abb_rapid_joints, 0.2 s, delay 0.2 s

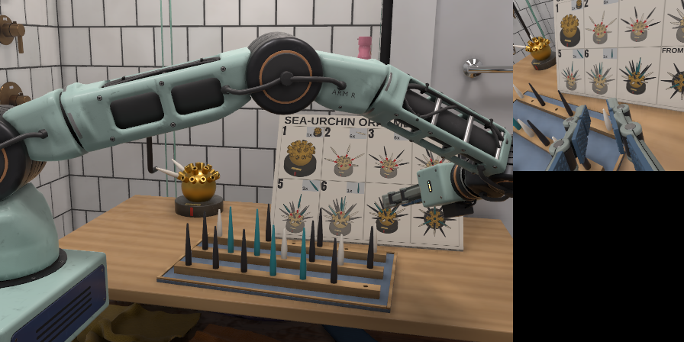R joints 74 69 6 48 57 89 -119, 461 -503 153, 77 49 -41, 54 -84 0, 26. Torso joints 374. Base. Camera -542 -450 425, 95 21 -22, 21 -98 0
MoveAbsJ [73.7,69.3,5.9,47.7,57.2,88.9,-119.2], vmax, fine, tool0;
g_MoveTo 25.8;
Set_torso [374.0];
Set_base [0.0,0.0,0.0];

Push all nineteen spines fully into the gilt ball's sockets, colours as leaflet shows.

MoveAbsJ [71.2,73.4,6.9,48.4,57.5,84.1,-121.8], vmax, fine, tool0;
Set_base [-0.3,0.1,0.0];
